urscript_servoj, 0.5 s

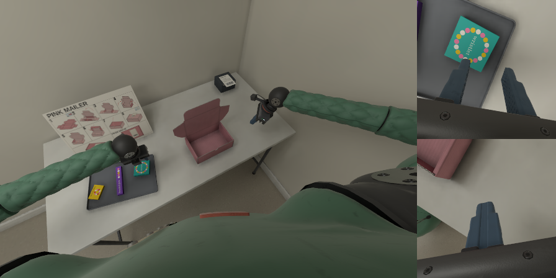R joints 28 68 -54 114 69 -57 -22, 617 -377 159, 17 30 -94, 88 -48 0, 0. L joints 35 54 -72 124 38 -81 79, 542 222 124, 19 3 -98, 18 -98 0, 42. Torso joints 915. Base. Camera 129 -18 880, 51 -12 -85, -23 -97 0
servoj([0.4823, 1.1946, -0.9501, 1.9876, 1.2019, -1.0020, -0.3855]) # right
rq_move(255) # right
servoj([0.6131, 0.9476, -1.2592, 2.1676, 0.6596, -1.4148, 1.3743]) # left
rq_move(157) # left
set_torso([0.915])
set_base([0.000, 0.000, 0.0000])

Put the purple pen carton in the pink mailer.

servoj([0.4821, 1.1934, -0.9507, 1.9848, 1.2022, -1.0016, -0.3873]) # right
servoj([0.5907, 1.1433, -1.2508, 2.1099, 0.8762, -1.2513, 1.1405]) # left
